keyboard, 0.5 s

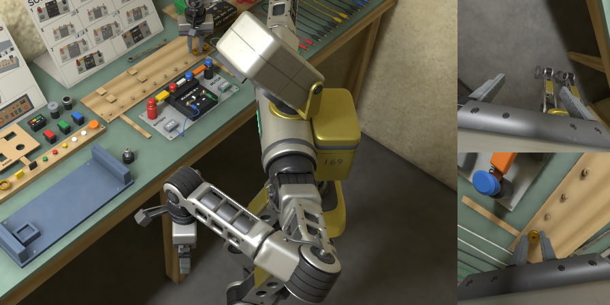R -60 1371 1604, 0 100 0, -99 0 -15, 24. L -51 1164 718, 0 100 0, -5 0 100, 110. Base. Camera 2279, 3 76 64, 100 -4 0

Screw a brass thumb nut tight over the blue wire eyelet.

R> a5 r51 s71 q32 x24
